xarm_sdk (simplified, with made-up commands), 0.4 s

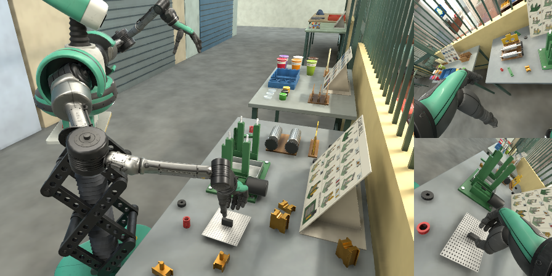R 473 -438 82, -1 1 -100, 54 84 0, 27, tips 15 26 125, 21 68 126, 4 67 125, -12 68 122, -27 69 110. L 423 300 425, -1 -1 -100, -100 -8 1, 96, tips 15 12 123, 21 -106 124, 4 -106 125, -13 -107 122, -28 -104 102. Base. Camera 305 -1187 706, 13 89 -44, 99 -14 -1
right.set_servo_cartesian([472.7, -438.0, 82.4, 179.9, -0.6, 147.5])
right.set_gripper_position(236)
right.move_thumb(15.0, 25.8, 124.7)
right.move_index(21.2, 67.6, 125.7)
right.move_middle(3.9, 67.2, 125.2)
right.move_ring(-12.3, 67.8, 121.9)
right.move_little(-27.5, 69.3, 109.6)
left.set_servo_cartesian([423.0, 300.0, 425.3, 179.7, -0.3, -85.4])
left.set_gripper_position(850)
left.move_thumb(15.1, 12.0, 123.1)
left.move_index(21.1, -105.7, 124.2)
left.move_middle(4.0, -106.2, 125.3)
left.move_ring(-12.5, -106.9, 121.5)
left.move_little(-28.1, -104.4, 102.2)
base.move(0.0, 0.0, 0.0)

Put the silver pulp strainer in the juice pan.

right.set_servo_cartesian([472.5, -439.9, 74.4, 179.9, -0.4, 147.8])
right.set_gripper_position(232)
right.move_ring(-12.3, 67.6, 121.8)
right.move_little(-27.5, 69.5, 109.6)
left.set_servo_cartesian([422.7, 299.7, 425.4, 179.7, -0.3, -85.4])
